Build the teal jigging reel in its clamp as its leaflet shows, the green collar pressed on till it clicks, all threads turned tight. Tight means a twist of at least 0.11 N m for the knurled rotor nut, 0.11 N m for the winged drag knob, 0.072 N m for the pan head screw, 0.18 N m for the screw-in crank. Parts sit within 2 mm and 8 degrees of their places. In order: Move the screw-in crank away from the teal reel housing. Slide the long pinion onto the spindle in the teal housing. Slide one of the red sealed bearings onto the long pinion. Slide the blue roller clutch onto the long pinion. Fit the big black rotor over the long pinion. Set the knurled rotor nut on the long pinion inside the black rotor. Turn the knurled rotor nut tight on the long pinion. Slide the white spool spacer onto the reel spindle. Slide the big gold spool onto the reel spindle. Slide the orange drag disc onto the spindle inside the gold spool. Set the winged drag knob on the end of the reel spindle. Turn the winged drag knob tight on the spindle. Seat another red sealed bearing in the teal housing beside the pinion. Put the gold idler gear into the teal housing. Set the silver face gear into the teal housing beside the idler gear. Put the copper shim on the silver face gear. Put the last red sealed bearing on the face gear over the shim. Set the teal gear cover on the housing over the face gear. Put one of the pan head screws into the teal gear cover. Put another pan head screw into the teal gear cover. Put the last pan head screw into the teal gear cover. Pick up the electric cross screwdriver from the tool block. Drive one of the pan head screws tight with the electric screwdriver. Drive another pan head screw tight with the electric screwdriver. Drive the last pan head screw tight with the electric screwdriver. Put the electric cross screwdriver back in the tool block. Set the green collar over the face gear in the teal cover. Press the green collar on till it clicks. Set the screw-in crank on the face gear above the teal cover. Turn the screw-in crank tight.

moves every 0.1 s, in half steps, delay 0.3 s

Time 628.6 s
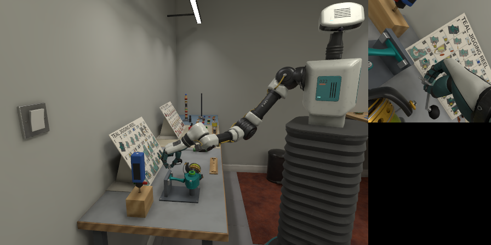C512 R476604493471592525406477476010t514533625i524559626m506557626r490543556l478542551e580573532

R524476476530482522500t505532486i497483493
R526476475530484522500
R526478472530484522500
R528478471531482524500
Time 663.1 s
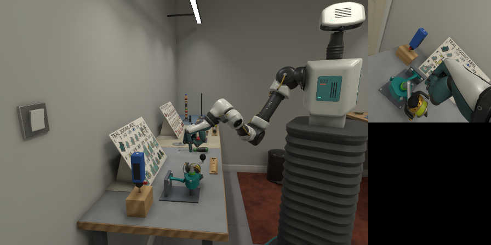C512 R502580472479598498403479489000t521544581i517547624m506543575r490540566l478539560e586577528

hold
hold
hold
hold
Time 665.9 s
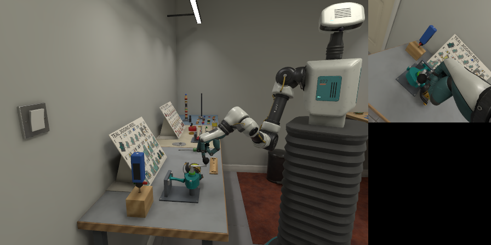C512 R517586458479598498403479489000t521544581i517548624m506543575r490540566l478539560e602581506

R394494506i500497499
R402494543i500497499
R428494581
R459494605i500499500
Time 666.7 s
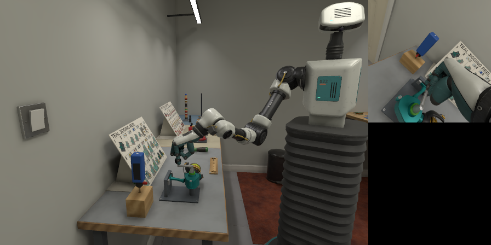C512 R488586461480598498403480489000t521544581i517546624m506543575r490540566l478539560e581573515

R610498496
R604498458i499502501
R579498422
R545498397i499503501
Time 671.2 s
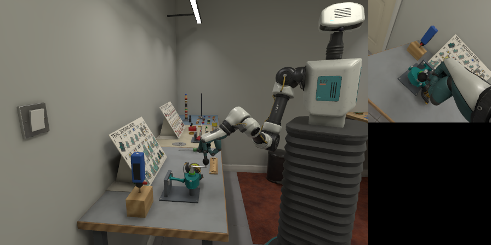C512 R517586462479598498403479489000t521544581i517548625m506543575r490540566l478539560e602583513

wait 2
R504498489
R504498482
R504496482
hold
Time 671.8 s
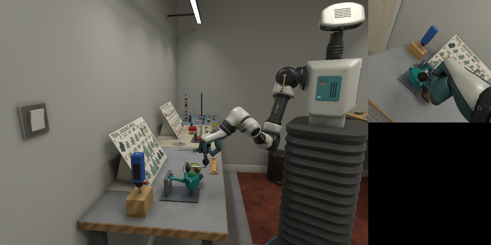C512 R517586462479598498403479489000t521544581i517548625m506543575r490540566l478539560e603583512

hold
Ri500499500
hold
R501496494
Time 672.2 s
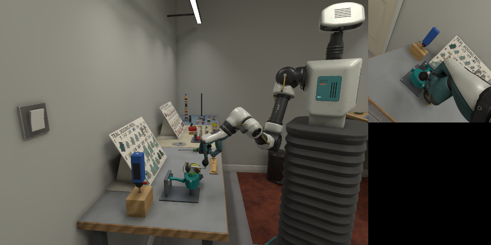C512 R517586459480598498403479489000t521544581i517548625m506543575r490540566l478539560e603583509

R501498484
R501498482
R502496486
hold
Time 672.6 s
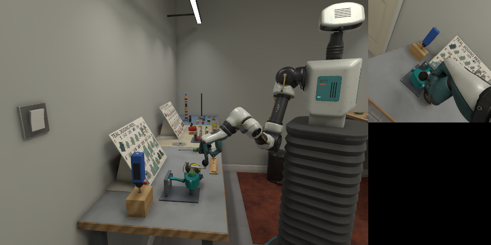C512 R517586458480598498403479489000t521544581i517547624m506543575r490540566l478539560e603582508

Ri500502501
hold
hold
R500498490i499503501
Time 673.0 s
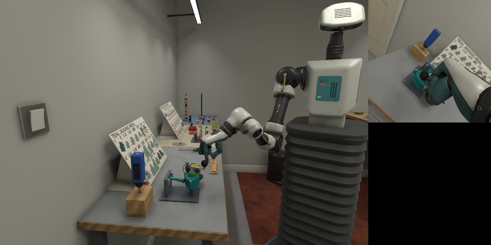C512 R517586456480598498403479489000t521544581i518546624m506543575r490540566l478539560e603582507

R495498481
R497498482i499504501
Ri499504501
hold
hold
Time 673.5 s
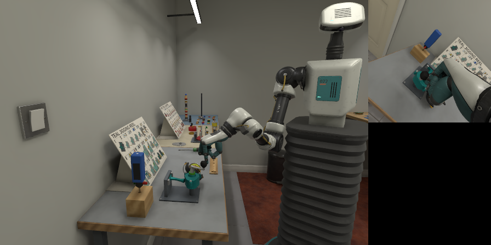C512 R517586454479598498403479489000t521544581i517547624m506543575r490540566l478539560e603581505

R505496509i499505502
R509490521
R509466531i499505502
R506438531i500499500
R504410522
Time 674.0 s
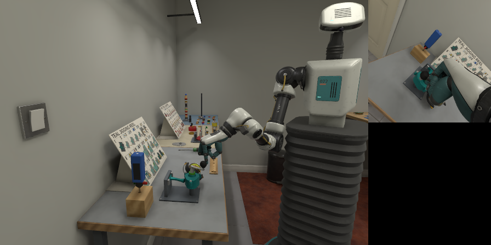C512 R517585456479598498403479489000t521544581i517550625m506543575r490540566l478539560e603582506

R503400510i500497499
R504414502
R504440499i500499500
R504470499
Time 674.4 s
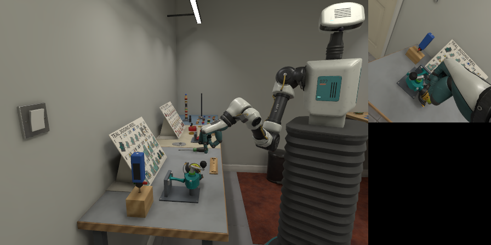C512 R517571460479598498403479489000t521544581i517549625m506543575r490540566l478539560e597579505

R503486500
hold
hold
hold
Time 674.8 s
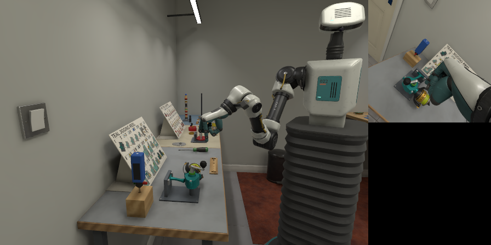C512 R518563460479598498403479489000t521544581i517547624m506543575r490540566l478539560e594577501

hold
hold
hold
hold
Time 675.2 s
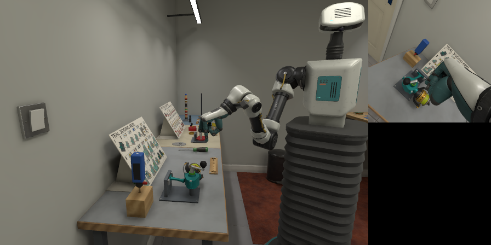C512 R518563460480598498403479489000t521544581i517547624m506543575r490540566l478539560e594577501

hold
hold
hold
hold
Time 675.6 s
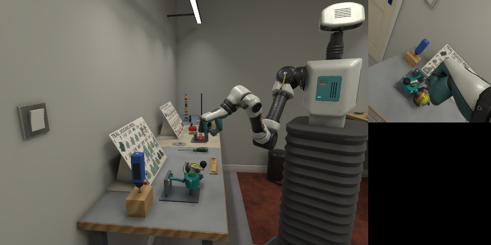C512 R518563460480598498403479489000t521544581i517547624m506543575r490540566l478539560e594577501

done
